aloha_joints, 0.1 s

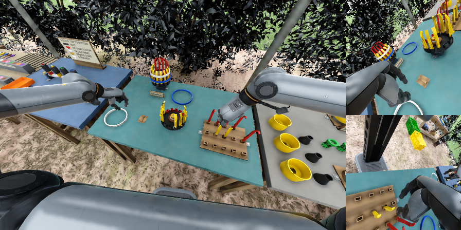R joints 75 91 -75 134 110 -61 -66, 440 -201 195, 28 -19 -94, -41 86 -30, 10, tips 16 27 123, 25 65 125, 6 44 75, -13 40 67. L joints 36 103 -54 124 92 -30 1, 511 331 154, 0 0 -100, -84 55 0, 10, tips 17 -27 124, 25 -65 125, 6 -44 75, -13 -40 66. Torso joints 681. Base. Camera 124 8 620, 61 7 -79, 11 -99 0
[0.633, 1.798, -0.944, 2.164, 1.597, -0.527, 0.013, 0.11, 0.017, -0.027, 0.124, 0.025, -0.065, 0.125, 0.006, -0.044, 0.075, -0.013, -0.040, 0.066, 1.310, 1.594, -1.311, 2.338, 1.924, -1.067, -1.152, 0.11, 0.016, 0.027, 0.123, 0.025, 0.065, 0.125, 0.006, 0.044, 0.075, -0.013, 0.040, 0.067, 0.681, 0.000, 0.000, 0.000]

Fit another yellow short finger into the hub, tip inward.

[0.634, 1.797, -0.944, 2.162, 1.597, -0.529, 0.012, 0.11, 0.017, -0.027, 0.124, 0.025, -0.065, 0.125, 0.006, -0.044, 0.074, -0.013, -0.040, 0.066, 1.244, 1.565, -1.343, 2.221, 1.975, -1.161, -1.621, 0.11, 0.016, 0.027, 0.123, 0.025, 0.065, 0.125, 0.006, 0.044, 0.074, -0.013, 0.040, 0.066, 0.681, 0.000, 0.000, 0.000]
